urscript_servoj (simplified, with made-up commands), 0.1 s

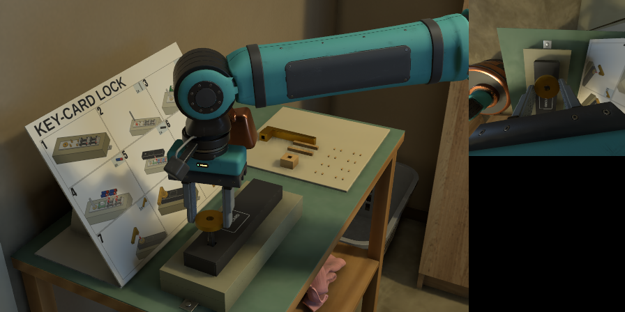R joints -29 12 83 0 84 110, 690 355 128, 0 0 -100, 99 17 0, 47. Camera 321 1074 701, 36 -79 -50, -92 -40 -2
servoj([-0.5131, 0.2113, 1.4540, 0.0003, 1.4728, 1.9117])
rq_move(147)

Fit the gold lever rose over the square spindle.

servoj([-0.5136, 0.2098, 1.4605, 0.0003, 1.4677, 1.9122])
rq_move(169)
